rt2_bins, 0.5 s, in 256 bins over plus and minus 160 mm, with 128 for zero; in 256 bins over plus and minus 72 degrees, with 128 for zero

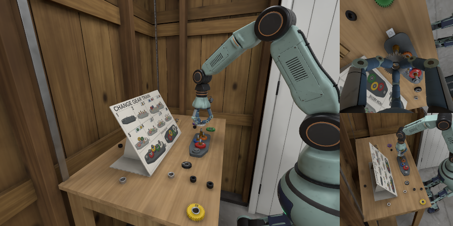R 396 -207 96, 0 1 -100, -52 86 0, 18, tips 0 -17 132, 14 7 132, -17 8 132. Base. Camera 274 620 404, 33 -90 -29, -94 -34 -2

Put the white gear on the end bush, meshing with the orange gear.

0 123 121 96 128 129 131 249 128 128 128 128 128 128 128 128 128 128 128 128
